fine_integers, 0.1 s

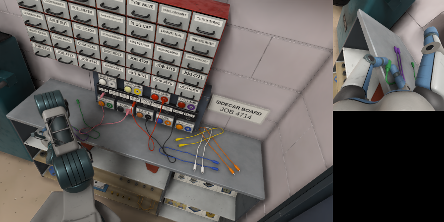R 459 462 710, 67 70 -23, 72 -69 1, 10, tips 0 -14 157, 113 0 147, 0 16 158, -113 0 147. Base. Camera -96 -232 1644, 70 12 -70, 30 -94 14
45895,46175,71025,-19762,-8463,-15602,1039,0,-1379,15672,11320,0,14650,0,1559,15756,-11298,0,14691,0,0,0

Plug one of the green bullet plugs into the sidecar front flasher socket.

45898,46172,70997,-19765,-8459,-15600,1966,0,-2027,15728,12228,0,13976,0,1855,15696,-12382,0,13804,-4,0,-2
